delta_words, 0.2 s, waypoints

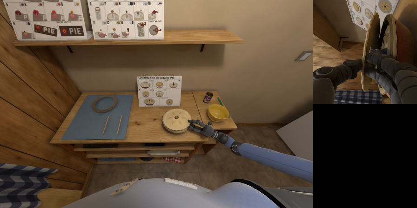R 264 734 447, -87 -8 49, -7 100 4, 1, tips 0 -12 177, 15 11 178, -15 11 178. Base. Head 0 49. Camera 837, 0 75 66, 100 1 0

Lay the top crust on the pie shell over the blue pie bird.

R left 1 down 7 tipnear 4 tipright 6 close 1t500513494i500494498m500492497 B500500500 E500500
